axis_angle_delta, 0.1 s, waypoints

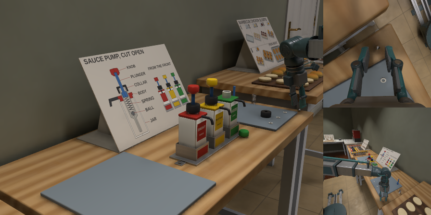R 575 -377 37, -13 -22 -97, -86 51 0, 30. Base. Camera 225 993 425, 57 -77 -29, -80 -59 -1

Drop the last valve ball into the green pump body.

position: -0.2 -0.3 -1.8; rotation: -0.10 -0.79 -0.60 0.7
base: 0.0 -0.1 0.0
